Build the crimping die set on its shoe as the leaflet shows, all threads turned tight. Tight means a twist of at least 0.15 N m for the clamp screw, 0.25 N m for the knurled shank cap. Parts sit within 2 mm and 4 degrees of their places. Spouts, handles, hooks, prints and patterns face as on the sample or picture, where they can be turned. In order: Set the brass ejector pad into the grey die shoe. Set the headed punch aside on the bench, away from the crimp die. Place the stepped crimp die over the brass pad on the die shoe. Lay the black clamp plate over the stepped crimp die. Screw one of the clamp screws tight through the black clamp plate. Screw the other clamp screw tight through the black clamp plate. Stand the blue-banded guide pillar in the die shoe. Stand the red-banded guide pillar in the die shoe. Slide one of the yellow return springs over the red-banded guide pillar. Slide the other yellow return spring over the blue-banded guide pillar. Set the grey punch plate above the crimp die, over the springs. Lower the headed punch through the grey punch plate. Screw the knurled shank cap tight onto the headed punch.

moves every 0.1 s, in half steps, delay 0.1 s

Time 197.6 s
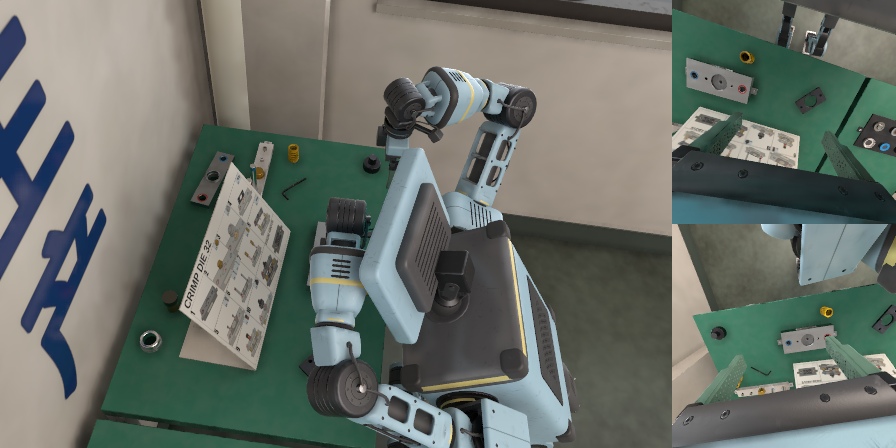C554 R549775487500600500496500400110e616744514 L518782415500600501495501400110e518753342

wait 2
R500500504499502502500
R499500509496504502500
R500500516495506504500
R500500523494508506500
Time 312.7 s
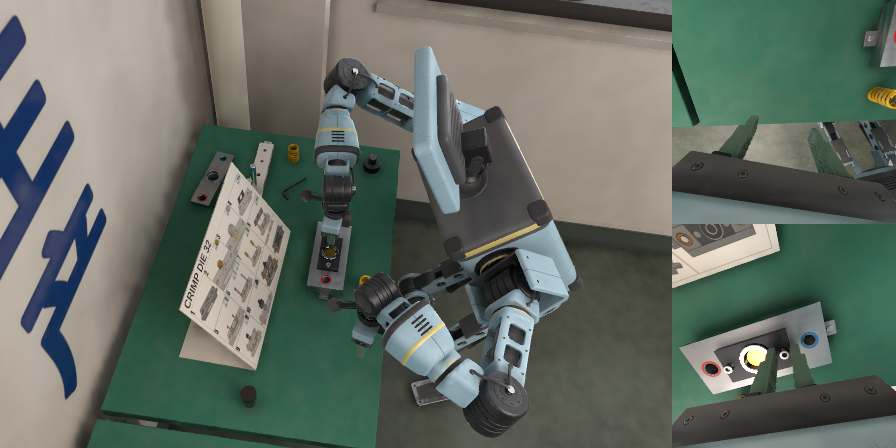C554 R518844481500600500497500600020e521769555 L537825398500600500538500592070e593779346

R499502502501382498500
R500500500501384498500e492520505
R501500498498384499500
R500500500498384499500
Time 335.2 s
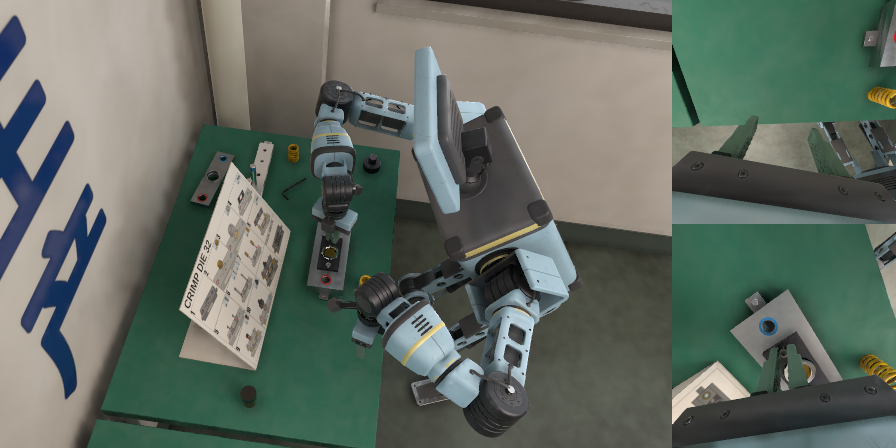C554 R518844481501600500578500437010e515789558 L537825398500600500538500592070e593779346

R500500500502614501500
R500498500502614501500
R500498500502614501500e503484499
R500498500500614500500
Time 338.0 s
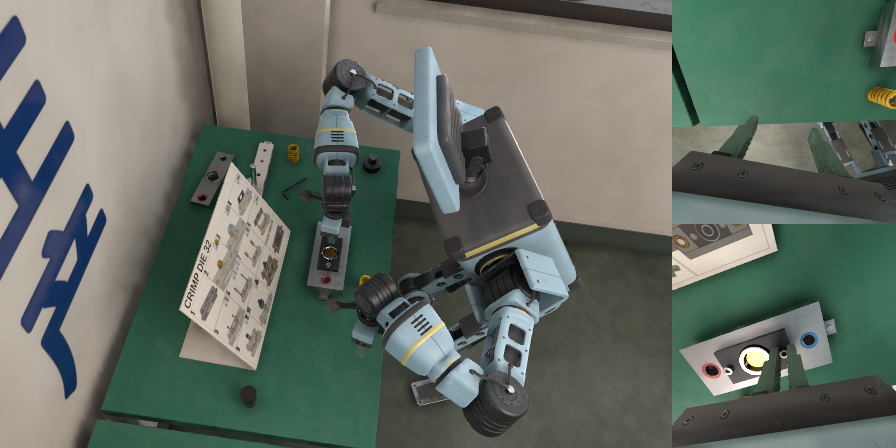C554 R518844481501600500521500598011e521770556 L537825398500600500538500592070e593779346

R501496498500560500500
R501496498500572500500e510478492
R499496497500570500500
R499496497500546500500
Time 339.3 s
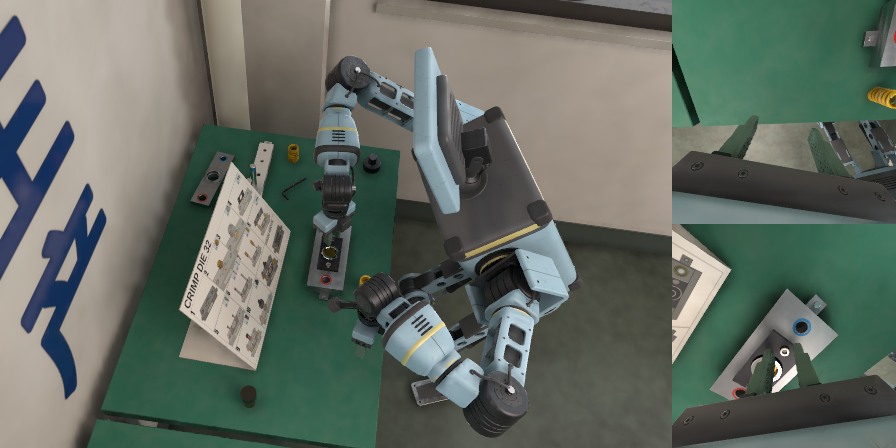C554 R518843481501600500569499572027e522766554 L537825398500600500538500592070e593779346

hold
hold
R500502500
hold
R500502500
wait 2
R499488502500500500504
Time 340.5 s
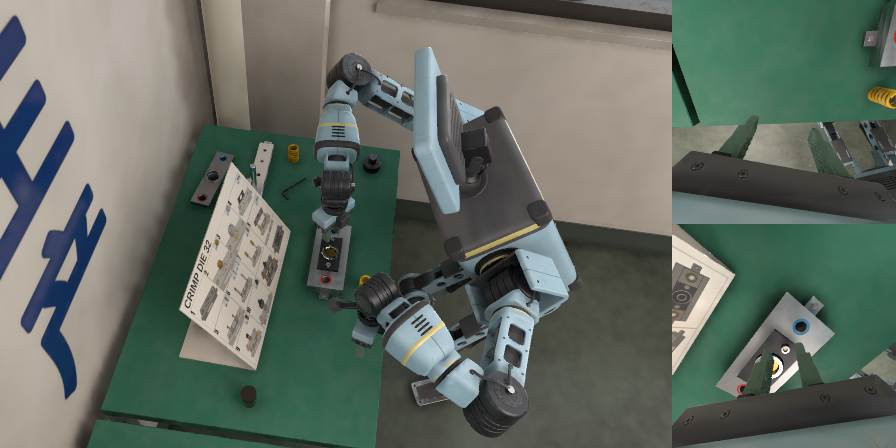C554 R516839483501600500572499570031e524764558 L537825398500600500538500592070e593779346

R431472556500532500500e503516553
R422470563500536500500e503520553
R421468565500536500500
R421466565502536501500
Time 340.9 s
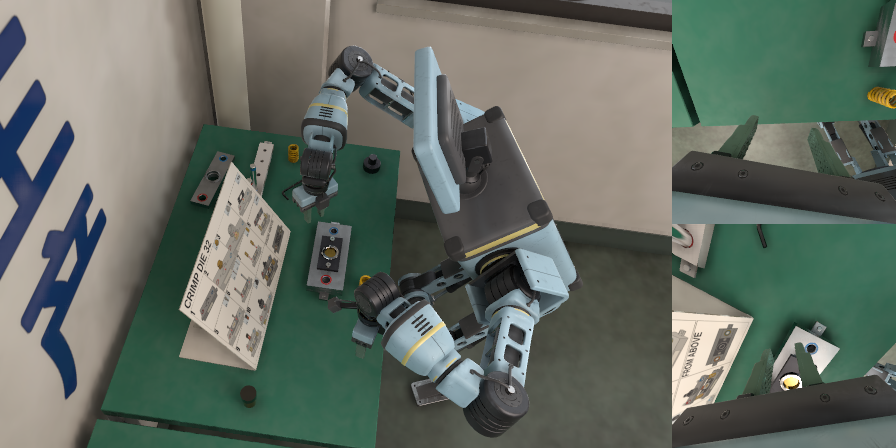C554 R501832495501600500586499551031e525767569 L537825398500600500538500592070e593779346

R421464565502536501500
R421464565500538500500
R420464564499538502500
R420464564501536503500
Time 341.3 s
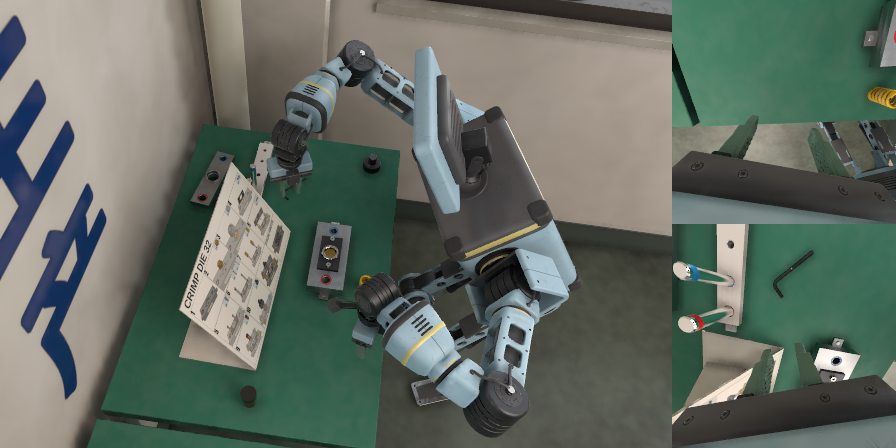C554 R483824509501600499597499525031e527767573 L537825398500600500538500592070e593779346

R423464561502534501500
R428466557502532501500
R437470551502530501500
R453482539502524501500
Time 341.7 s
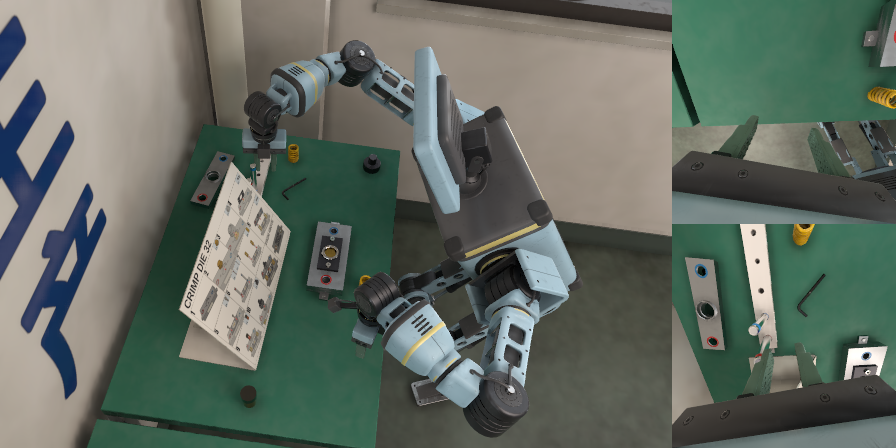C554 R467817522500600500600500499031e526767571 L537825398500600500538500592070e593779346

R467498527500516500500
R482516515
R492524505
R500518500
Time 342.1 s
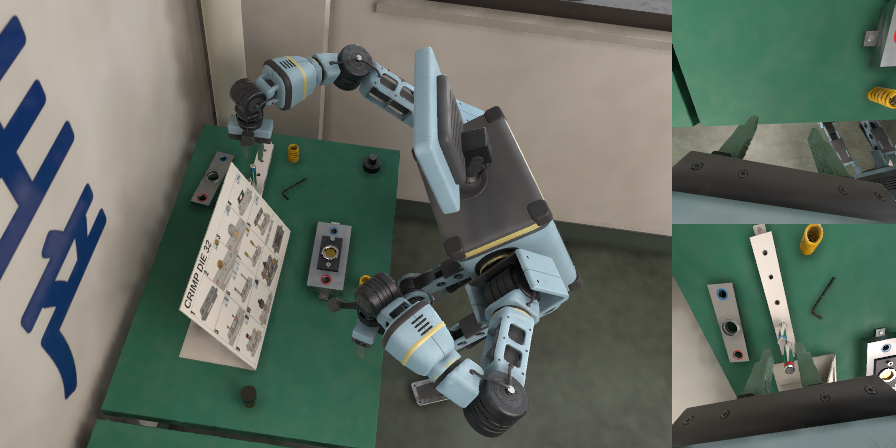C554 R461817527501600500599499489031e524769570 L537825398500600500538500592070e593779346

R501506498
hold
hold
hold
R498514499
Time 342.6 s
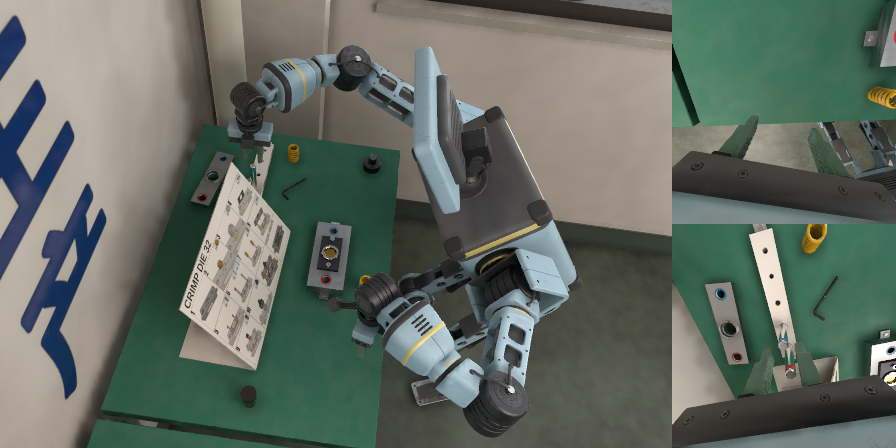C554 R461819527500600500599500489031e524770570 L537825398500600500538500592070e593779346

R497530498
R498548499e497512505
R500558500
R500566500
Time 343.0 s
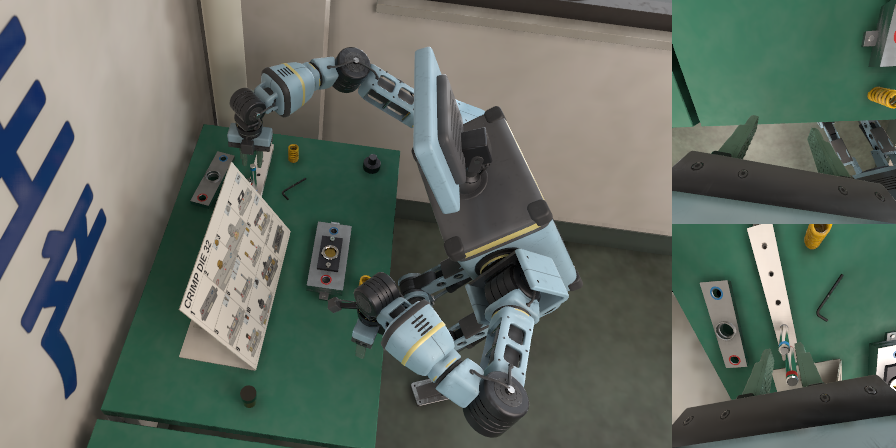C554 R460826527500600500599500489031e523773571 L537825398500600500538500592070e593779346

R500568500
R500560500
R499550502
R500538500
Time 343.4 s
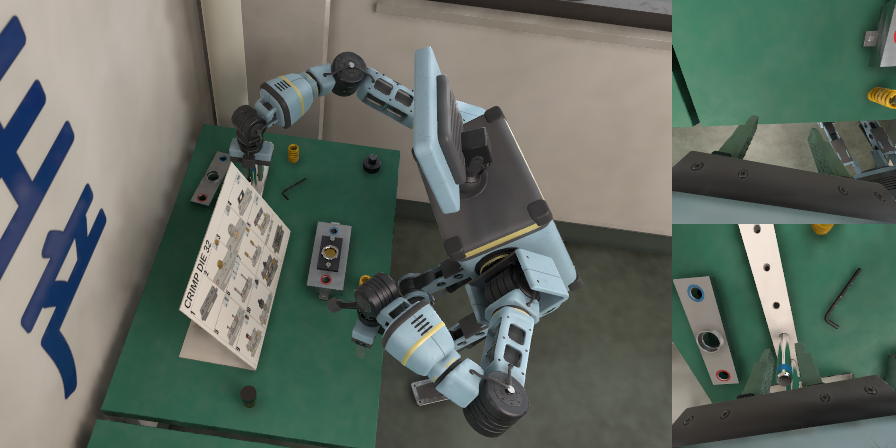C554 R460840527500600500599499489031e522778572 L537825398500600500538500592070e593779346

R500526500
R500512500
R500504500
hold
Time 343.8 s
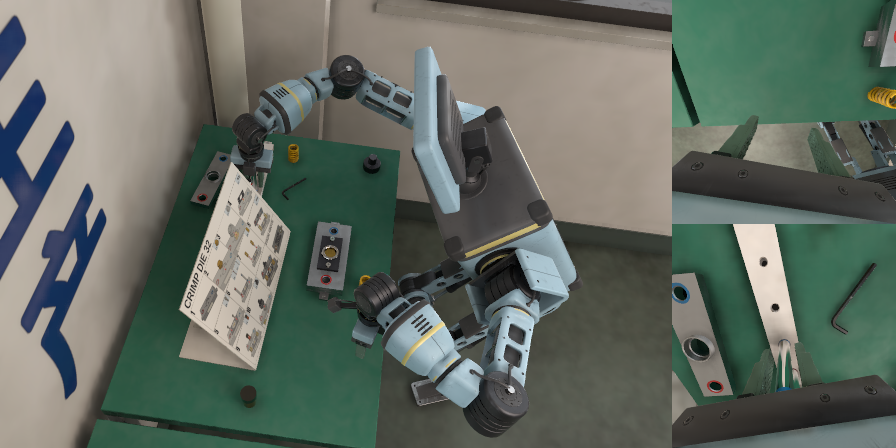C554 R460845527500600500599500489031e521780573 L537825398500600500538500592070e593779346

hold
R500498500502500501469
hold
R500500500
hold
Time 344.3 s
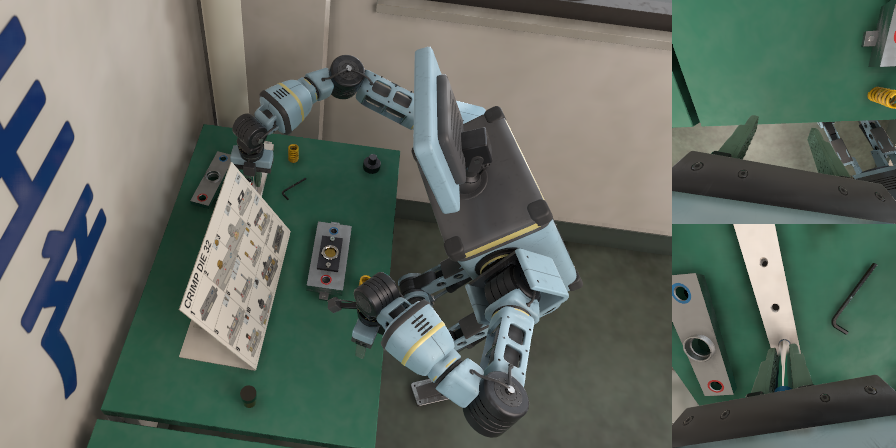C554 R460845527500600500599500489016e522780573 L537825398500600500538500592070e593779346

hold
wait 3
R500488500
R500474500
R505464496
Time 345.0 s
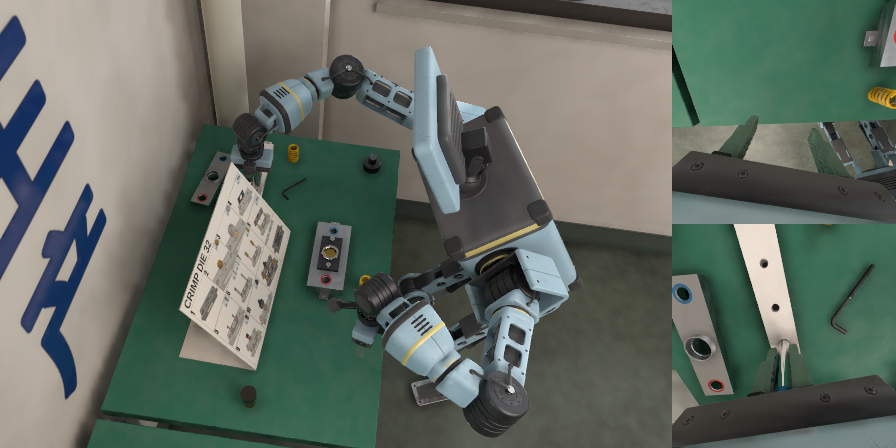C554 R460842527500600500599500489016e522779573 L537825398500600500538500592070e593779346

R515466490499496502500
R531474479500488500500
R549484469500480500500
R568490457500474500500e513478513
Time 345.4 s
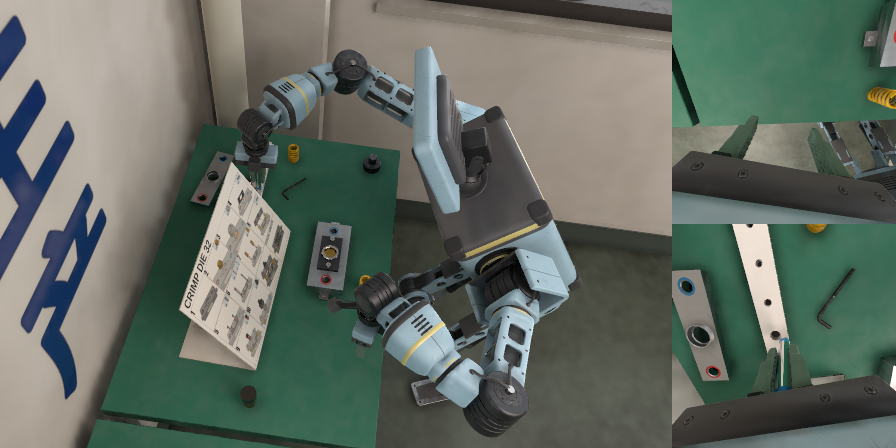C554 R467837522500600500600501498016e524775574 L537825398500600500538500592070e593779346

R581490451498470499500e514476511
R588488448499466497500
R589486446500466500500
R589486446500466500500
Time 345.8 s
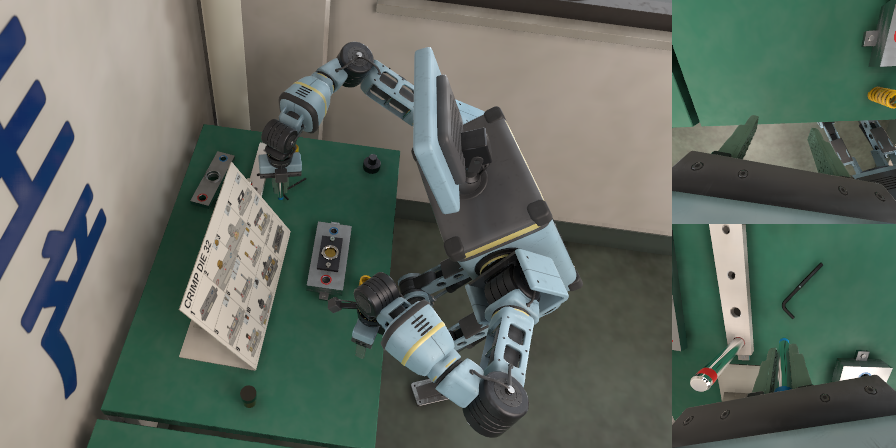C554 R485835511499600500598501522016e527770576 L537825398500600500538500592070e593779346

R587486445499466497500
R587486445499464497500
R587486445500466500500
R585488448500468500500
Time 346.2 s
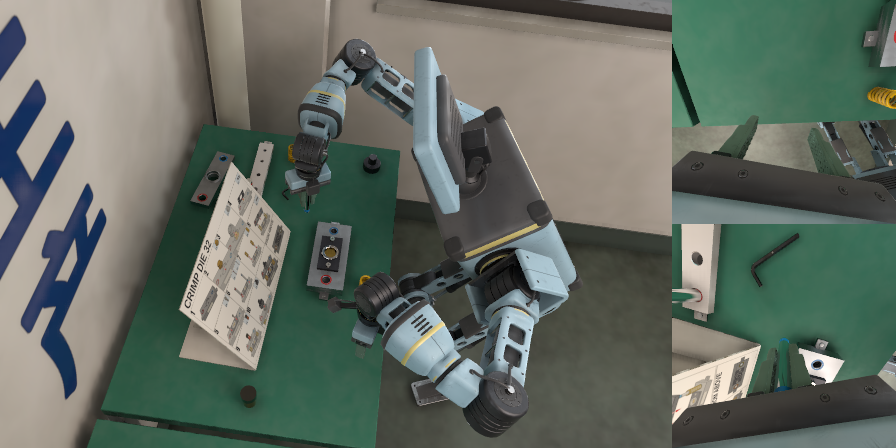C554 R505832500500600500589500547016e527767573 L537825398500600500538500592070e593779346

R577488453500472500500e490500473
R560496462498478499500
R542506474499484497500
R523516486501490498500
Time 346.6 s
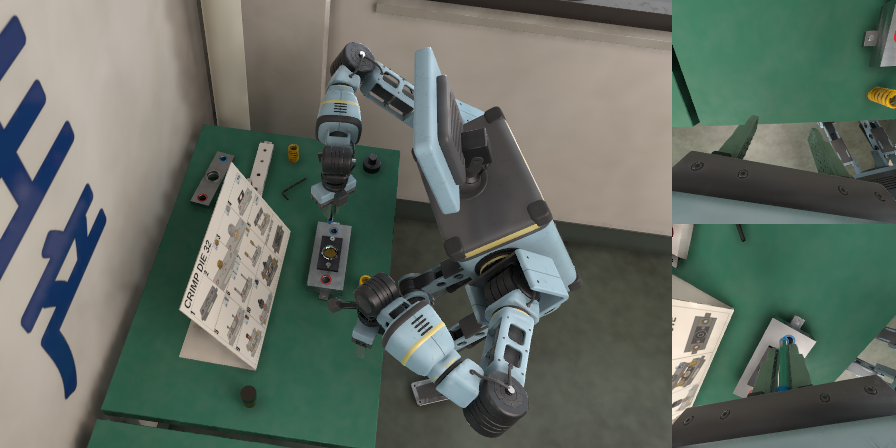C554 R518831491500600500579500561016e525766568 L537825398500600500538500592070e593779346

R509520493
R503514499
hold
hold
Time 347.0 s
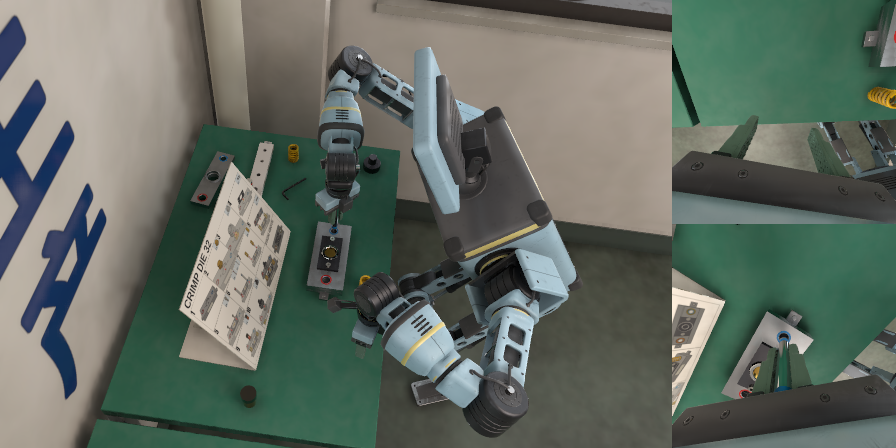C554 R519834491500600500578500563016e524767567 L537825398500600500538500592070e593779346

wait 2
R498508499
R498518499
R500520500502500501500
R500518500
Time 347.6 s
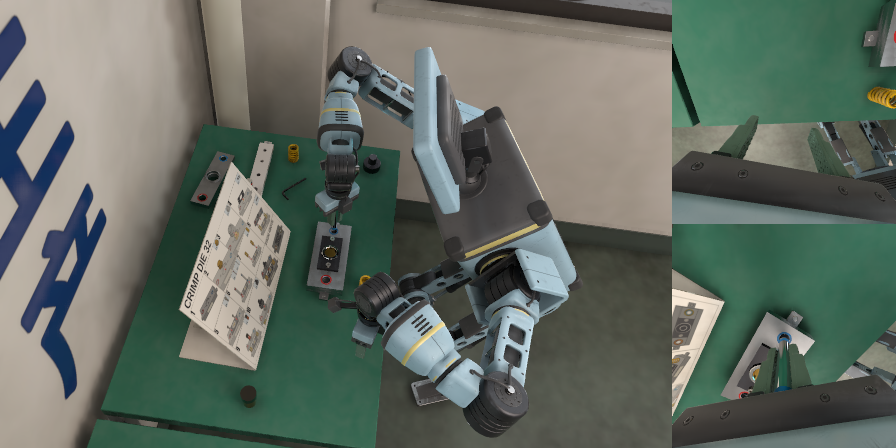C554 R519837491500600500578500563016e524769566 L537825398500600500538500592070e593779346

R500516500
R500514500
R498518499
R498524499
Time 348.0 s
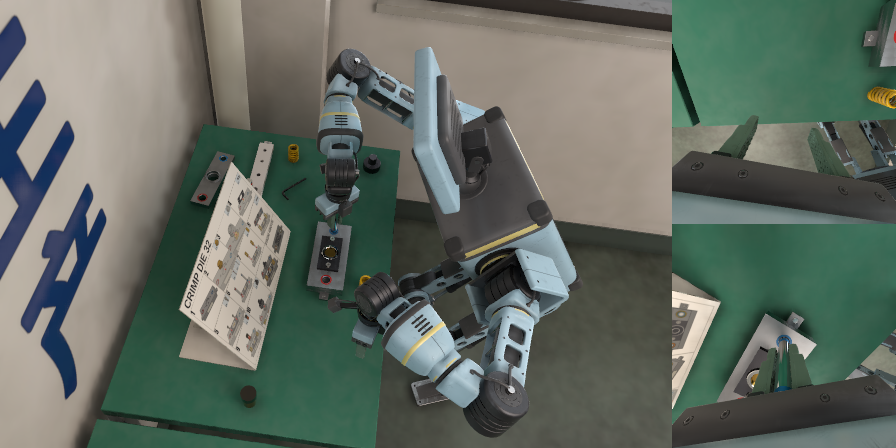C554 R519839490499600501578500563016e523770566 L537825398500600500538500592070e593779346

R498530499
R498536499
R498540499
R497546501
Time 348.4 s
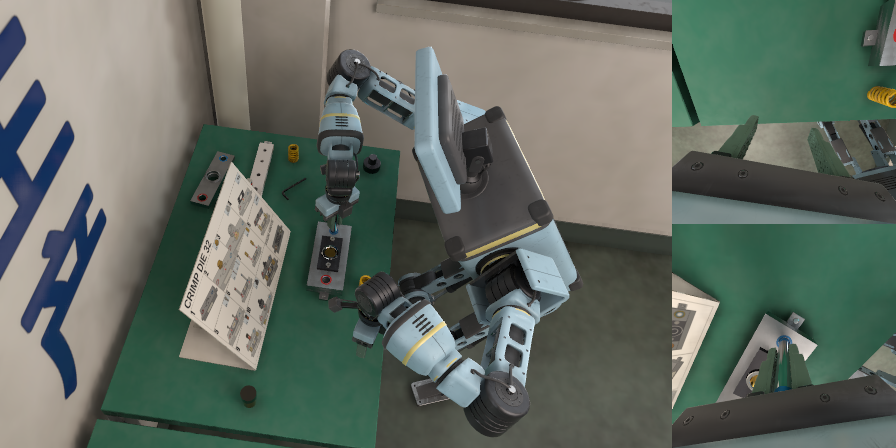C554 R519840490499600501578500562016e523770565 L537825398499600500538500592070e593779346

R497550501
R497550501
R498548499
R498548499
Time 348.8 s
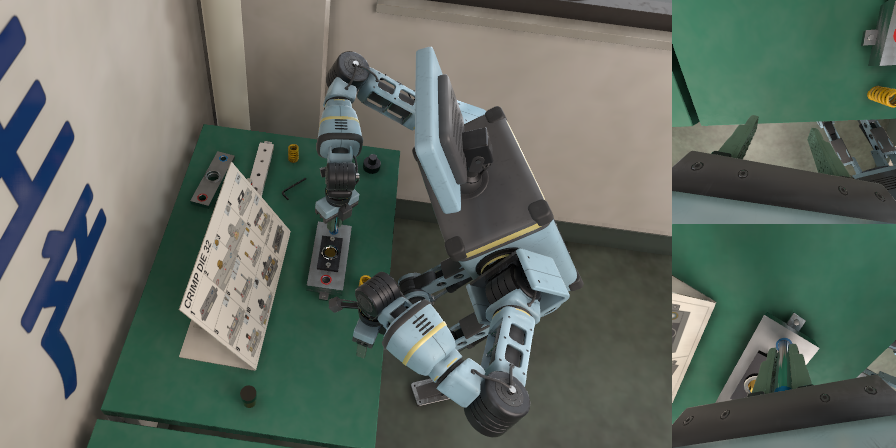C554 R519843490499600501578500562016e522772565 L537825398499600500538500592070e593779346

hold
hold
R497528501
R497518501
R498510499
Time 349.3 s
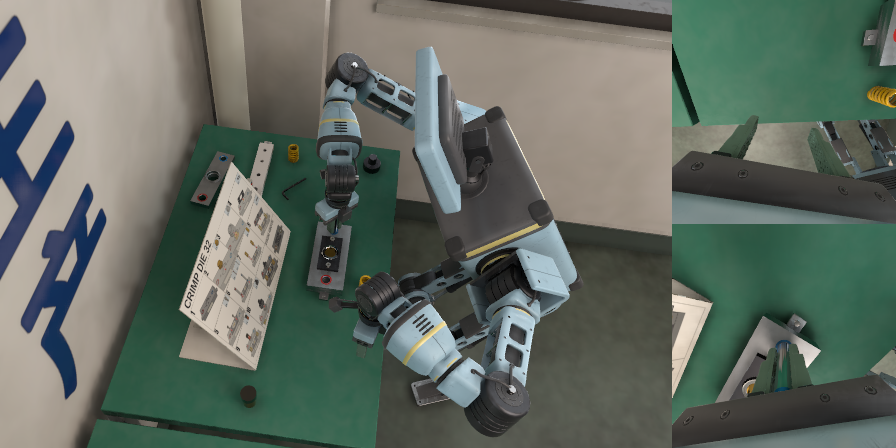C554 R519844490499600501578500562016e522772565 L537825398499600500538500592070e593779346

R498502499
R498500499
Re502494501
hold
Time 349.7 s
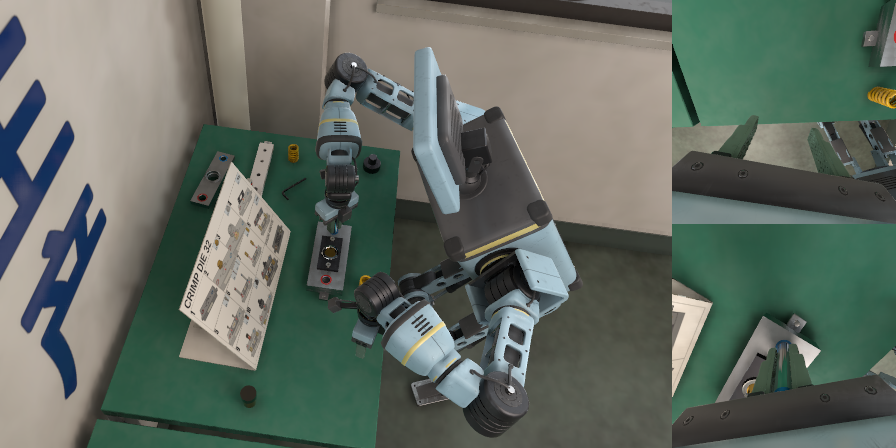C554 R519844490499600501578500563016e522772565 L537825398500600500538500592070e593779346

hold
hold
R498500499500500500513
hold
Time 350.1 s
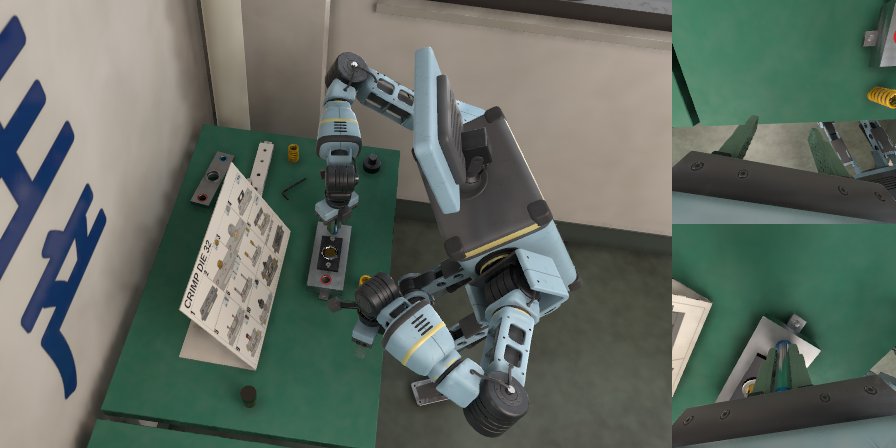C554 R519844490499600501578500563016e522771565 L537825398500600500538500592070e593779346

hold
hold
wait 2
R500486500500500500506
R500470500
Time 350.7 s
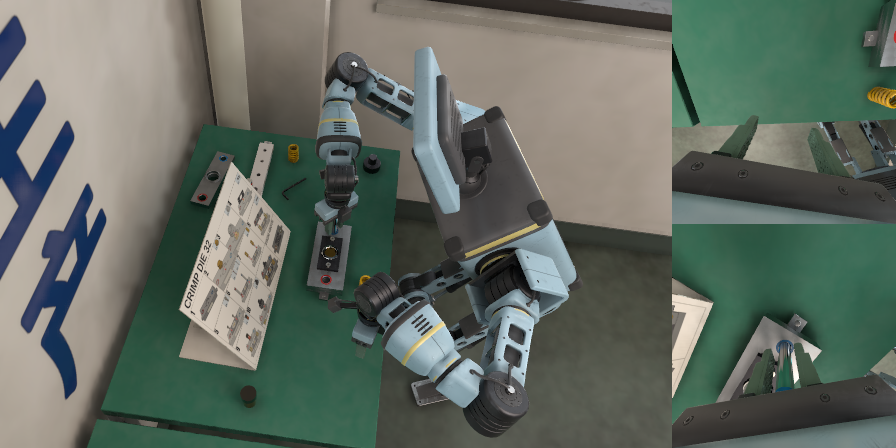C554 R519844490500600501578500563029e522771565 L537825398500600500538500592070e593779346

R500456500
R502450501
R500446500
R500446500
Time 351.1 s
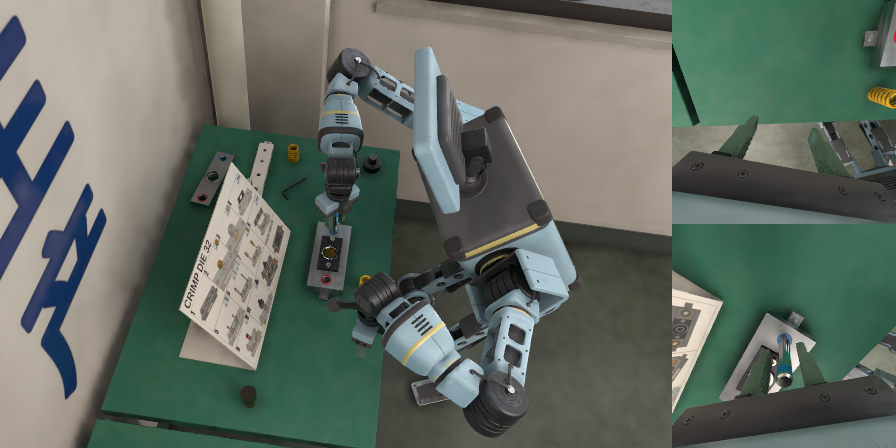C554 R519834490499600501578500563035e524767566 L537825398500600500538500592070e593779346

R500446500
R499448502
R488458504498504499500e499506509
R473472510498510499500
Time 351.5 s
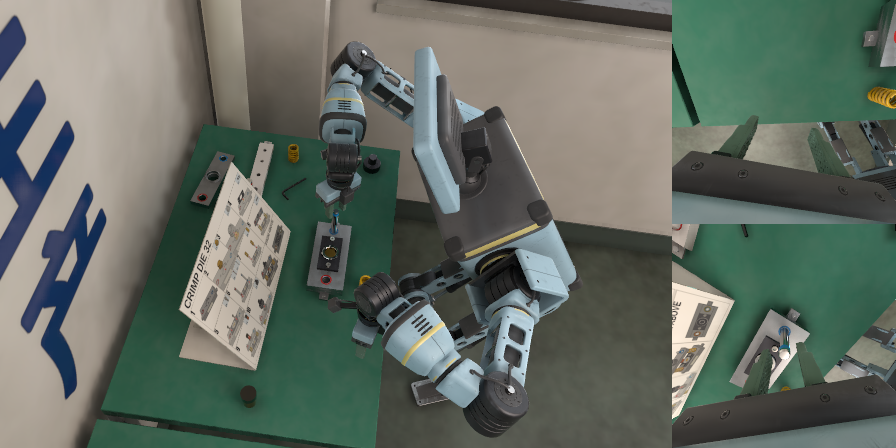C554 R519823491499600501578500562035e526764567 L537825398500600500538500592070e593779346

R448486520497520498500
R427492528495528497500
R411494535493534496500
R401492536493538496500
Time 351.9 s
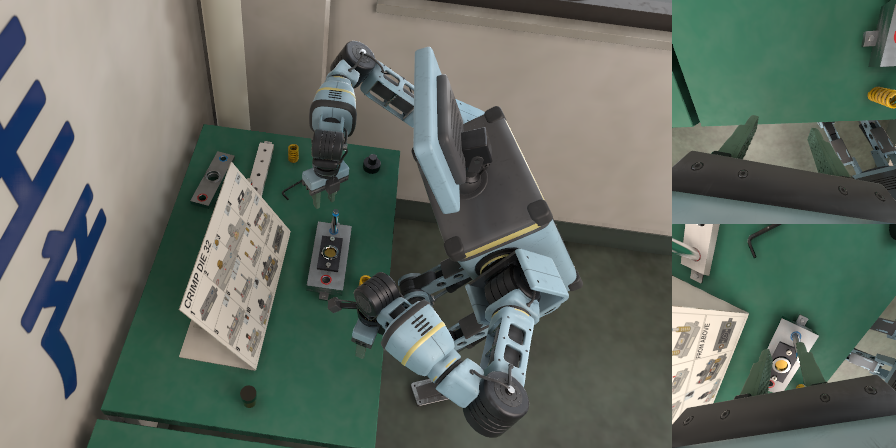C554 R506819495501600498588500548035e526768572 L537825398500600500538500592070e593779346

R396490538494538499500
R396488538494538499500
R397486539494540499500
R398488537493540500500
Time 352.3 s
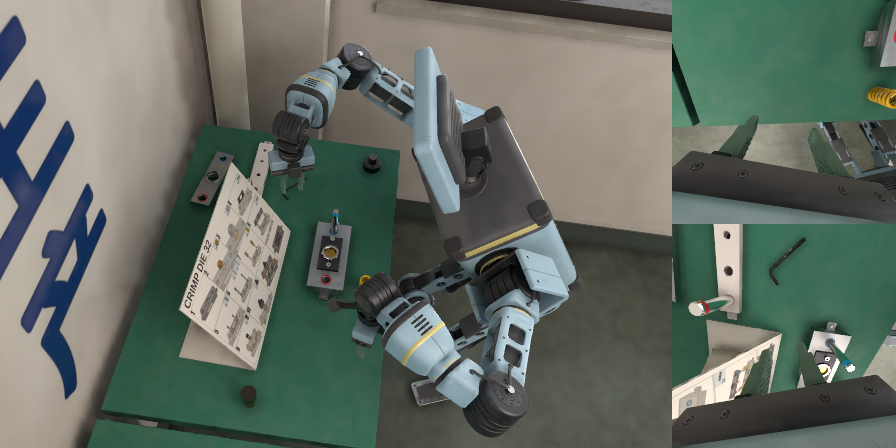C554 R484817503502600492598500521035e524771572 L537825398500600500538500592070e593779346

R402486535493536500500
R411486531493532500500
R433494523495524501500
R454506514496518502500
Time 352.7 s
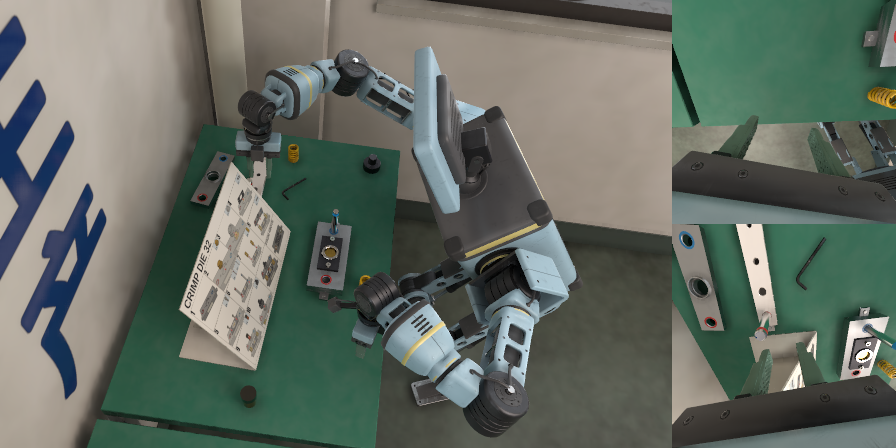C554 R463814511500599486600499495035e522773567 L537825398500600500538500592070e593779346

R475518506
R492526502e499504502
R500518500
hold
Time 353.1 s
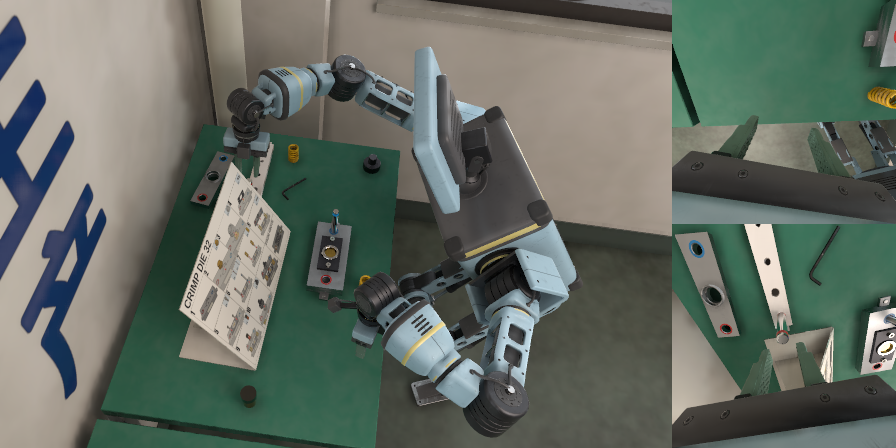C554 R459818512499599485599500489035e521774566 L537826398500600500538500592070e593779346

R500500500
hold
hold
hold
R500514500
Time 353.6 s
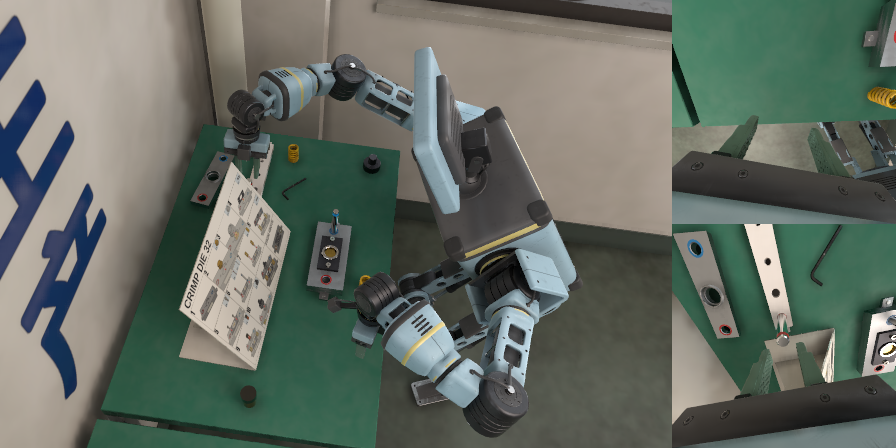C554 R459818512498599485599500489035e521774566 L537825398500600500538500592070e593779346

R498530499
R498548499
R501560498
R500568500
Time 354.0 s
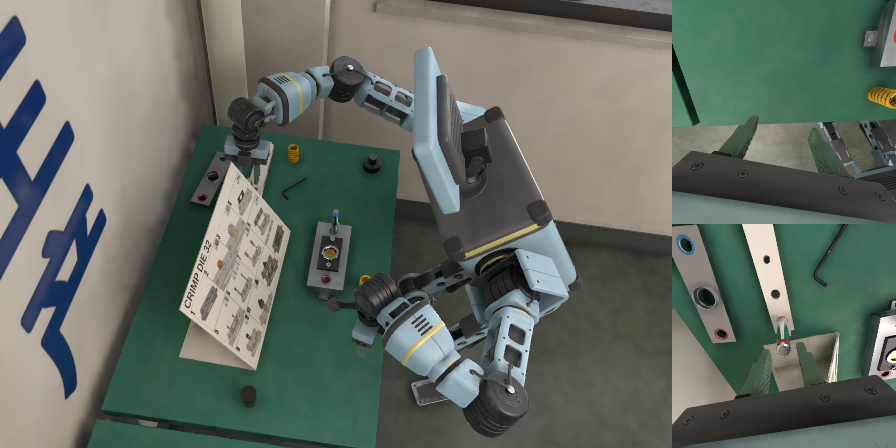C554 R459828512498599485599500489035e520779568 L537825398500600500538500592070e593779346

R499566502
R500560500
R500550500
R500538500
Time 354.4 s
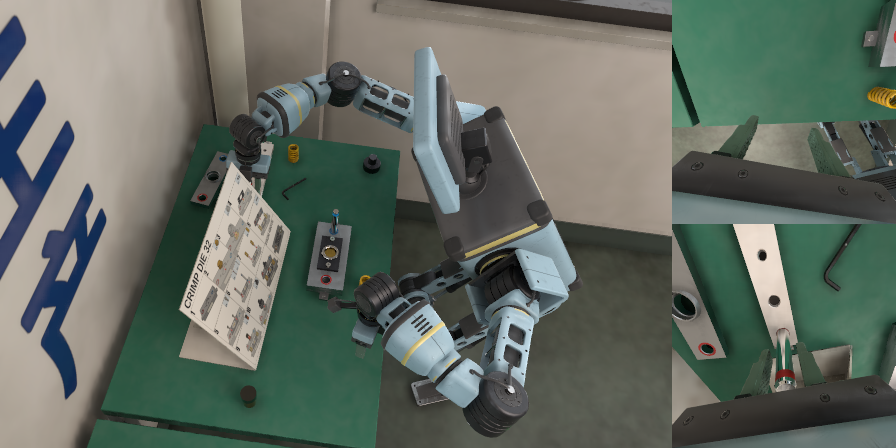C554 R459841512498599485599500489035e519784570 L537825398500600500538500592070e593779346

R500526500
R500512500
hold
hold
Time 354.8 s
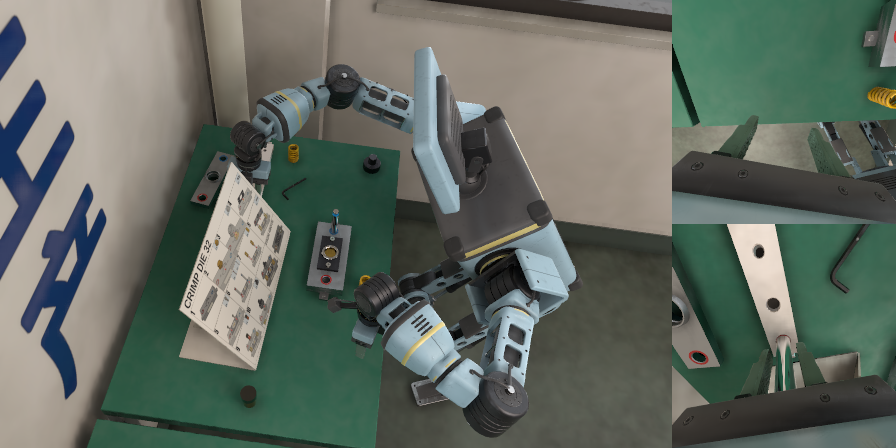C554 R459844512498599485599500489035e519786570 L537825398500600500538500592070e593779346

R500500500500500500465
hold
hold
hold
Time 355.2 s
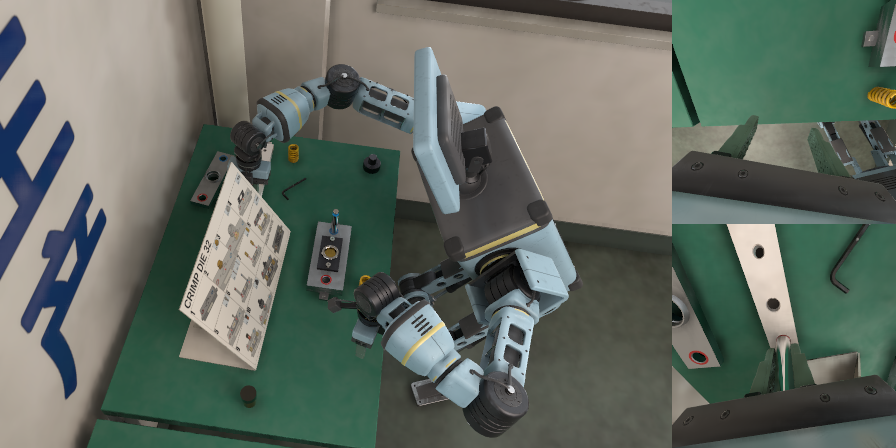C554 R459844512498599485599500489020e519786570 L537825398500600500538500592070e593779346

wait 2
R500486500
R500472500
R508460498
R524458496500498500500
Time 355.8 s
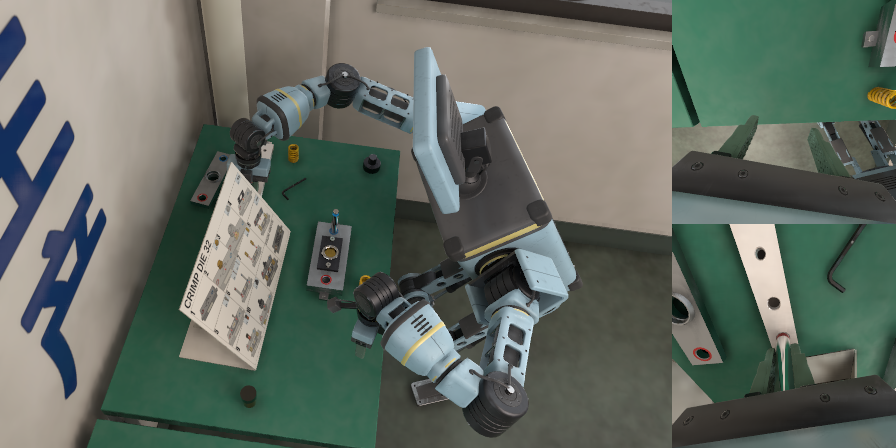C554 R459840512498599485599500489020e519784570 L537825398500600500538500592070e593779346

R547464491500494500500
R569470483500488500500
R584474469500484500500e518472525
R591474454500484500500
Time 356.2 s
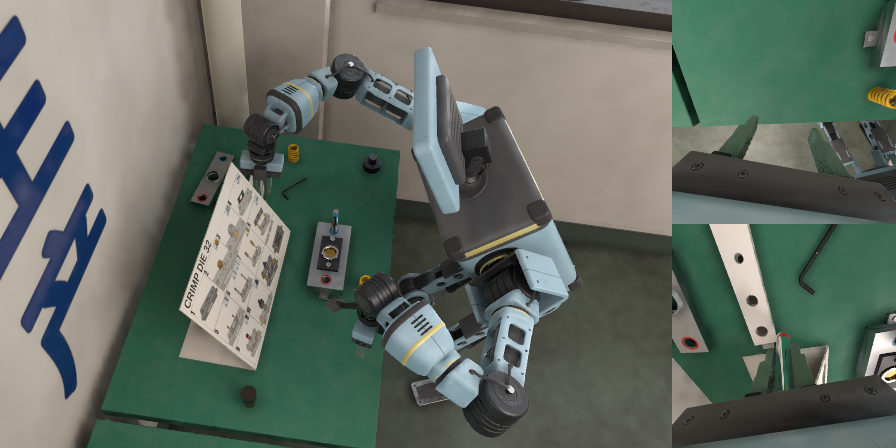C554 R473833508499599485600500497020e523779576 L537825398500600500538500592070e593779346

R588476439501482498500
R579480426501480498500
R568482417500480500500
R561484411498482499500
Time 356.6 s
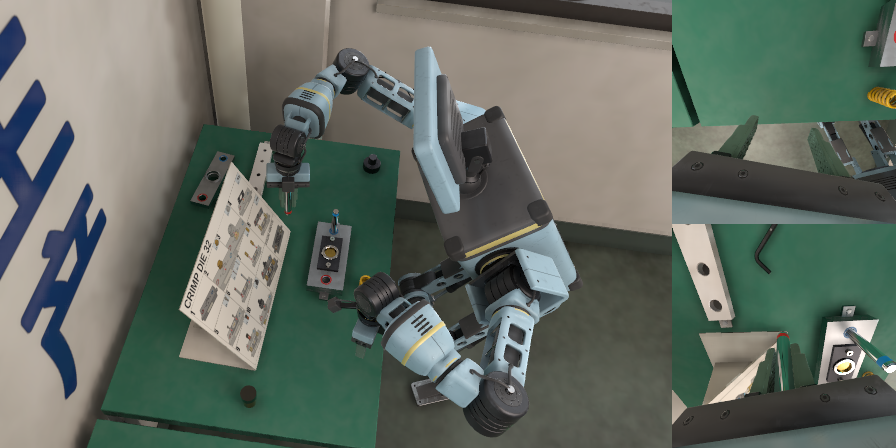C554 R491829493501599486599500511020e523774571 L537825398500600500538500592070e593779346

R557488406498482499500
R553490404500480500500e489484426
R550492402500480500500e493482419
R549494403500482500500
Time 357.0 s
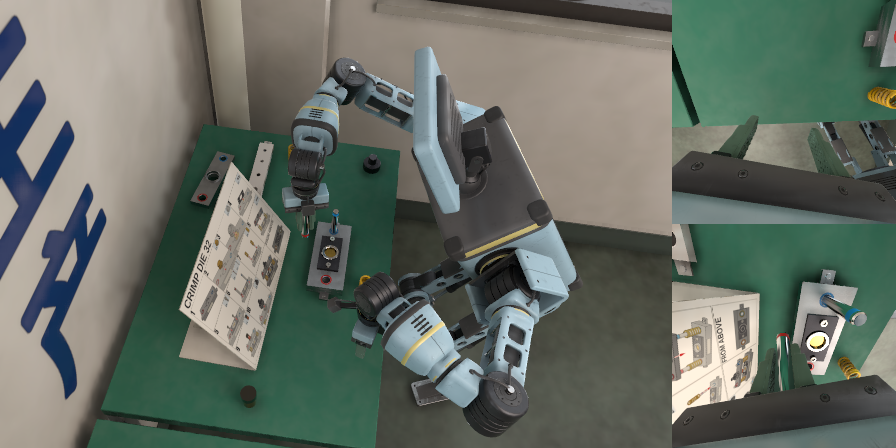C554 R502827472504599486597500525020e520771555 L537825398500600500538500592070e593779346

R550500406500482500500
R550506413498482499500
R542514430498486499500
R530522450499490502500
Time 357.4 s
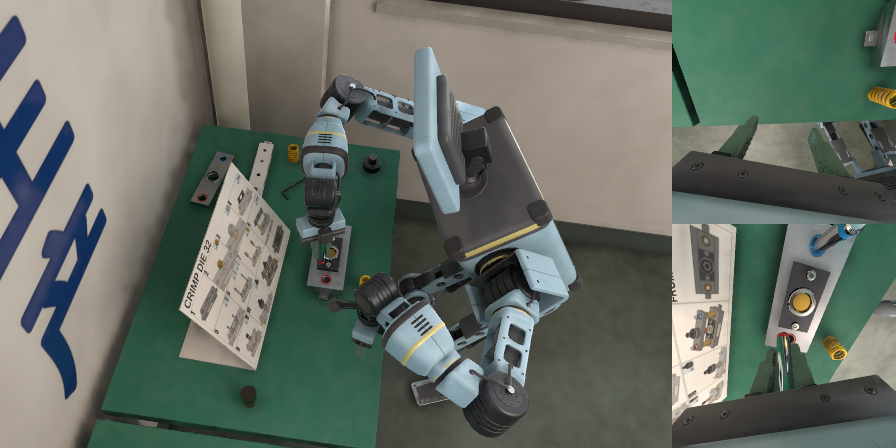C554 R513829454506599487593499537020e520771538 L537825398500600500538500592070e593779346

R517526473499494502500
R506526490
R503516499
hold
